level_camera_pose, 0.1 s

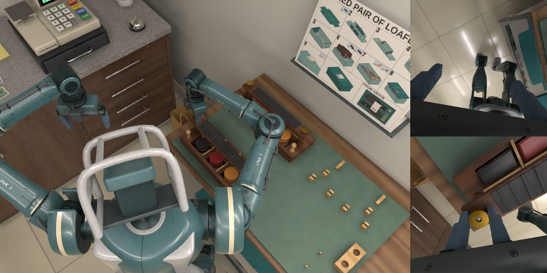R -37 1099 816, 0 100 0, 32 0 -95, 28. L -373 910 647, 0 100 0, 100 0 1, 110. Base. Camera 1254, 0 83 55, 100 0 0
R491775454500600500532500405028 L407727412500600500600500501110 B500500500

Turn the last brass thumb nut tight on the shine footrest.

R490775454500600500485500401000
